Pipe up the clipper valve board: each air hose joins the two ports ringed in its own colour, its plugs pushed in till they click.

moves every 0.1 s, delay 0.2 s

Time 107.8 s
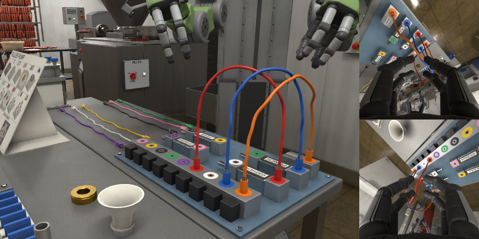C516 R485515429525589463513535593019t518483647i518517646m482517647r482483647e504502505 L554516419450584480489471405018t518517647i518483646m482483647r482517647e609507492

B478454416
B478454415
B478454415
R502498502 B478454416
B478455419
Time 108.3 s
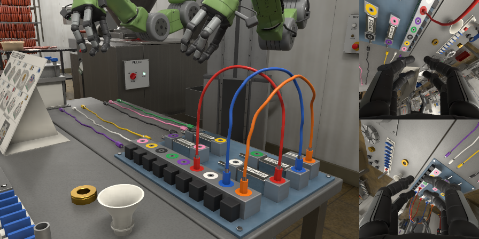C516 R431515476513589457541535585019t518483647i518517646m482517647r482483647e473502543 L494516446447585496460471413018t518517647i518483646m482483647r482517647e569507499

B480458423
B481461427
B483463433
B485466440
B488471448
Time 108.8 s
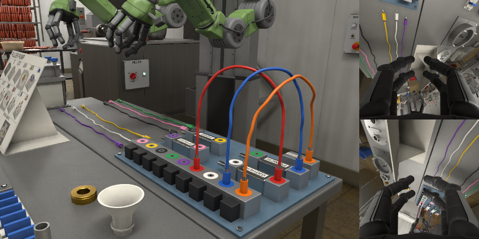C516 R399515530501589455561535571019t518483647i518517646m482517647r482483647e456502584 L451516484448584510439471426018t518517647i518483646m482483647r482517647e536507516

B489476455
B491480464
B494485474
B497491484
B499496493
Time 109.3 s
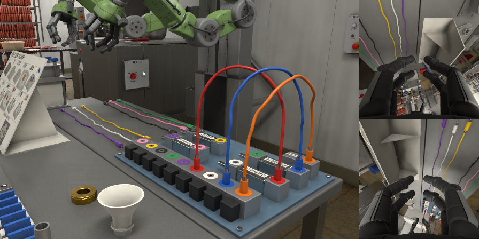C516 R388515558495589455570535562019t518483647i518517646m482517647r482483647e451502608 L434516506449585517430471435018t518517647i518483646m482483647r482517647e520507528

hold
hold
hold
hold
hold
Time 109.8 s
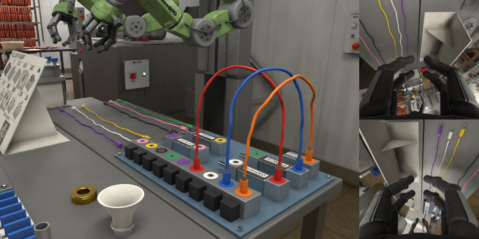C516 R387515560495589456571535562019t518483647i518517646m482517647r482483647e451502610 L433516507449584518429471436018t518517647i518483646m482483647r482517647e519507529

hold
hold
hold
hold
hold
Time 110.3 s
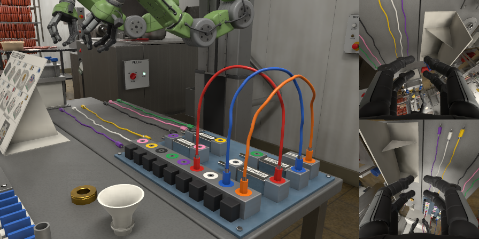C516 R387515561495589455571535561019t518483647i518517646m482517647r482483647e451502610 L432516508449584518429471436018t518517647i518483646m482483647r482517647e519507529

R502501500 L502501500
R502508501e499509500 L502508501e499509500
R501517501e499518500 L501517501e499517500
R501524501e499523500 L501524501e500523500
R500525500e500524500 L500525500e500524500
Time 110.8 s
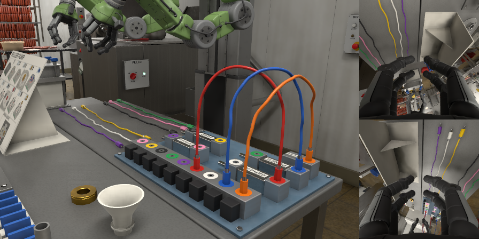C516 R387520561495589456571535561019t518483647i518517646m482517647r482483647e451506610 L433521508449584518429471436018t518517647i518483646m482483647r482517647e519510529

R501524500e500524500 L501525500e500524500
R502519500e499521499 L502519500e499521499
R502510500e498514499 L502511500e498515498
hold
hold
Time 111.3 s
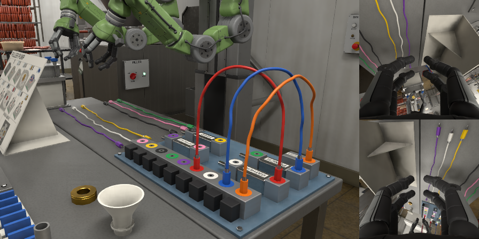C516 R387530560495589456571535561019t518483647i518517646m482517647r482483647e451517610 L432531508449584518429471436018t518517647i518483646m482483647r482517647e519522529

R501500501
hold
hold
R501501501502501502500 L503501499499500498500
R502503503506501503500 L506503496497500496500
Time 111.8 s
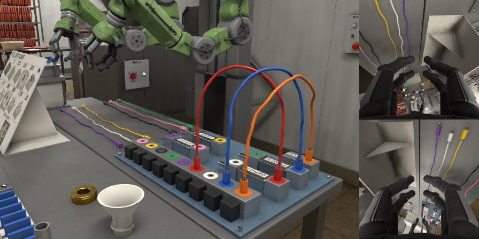C516 R387530561495589456571535561019t518483647i518517646m482517647r482483647e451517610 L433531507450585518429471436018t518517647i518483646m482483647r482517647e519522529

R502507505511502506500 L511507493495499493500
R502510507515503509500 L515511490492498490500
R503514508519504511500 L518515487490498487500
R503515509522505512500 L519516485489498485500
R502516509523505513500 L520517484489498484500
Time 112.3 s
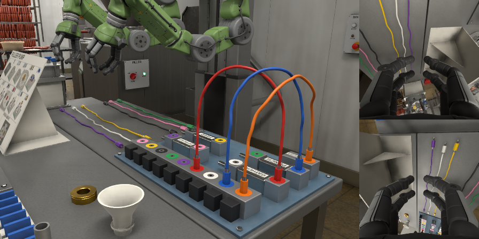C516 R387535564482595476570530565019t518483647i518517646m482517647r482483647e456517608 L438536503462592508426475437018t518517647i518483646m482483647r482517647e519519531

R502517508523505513500 L520517484488498484500
R503518508523505513500 L519518485488499485500
R503519508524505513500 L519518485488498485500
R502519508524505513500 L519518485488498484500
R502519508523505513500 L519518486488498484500
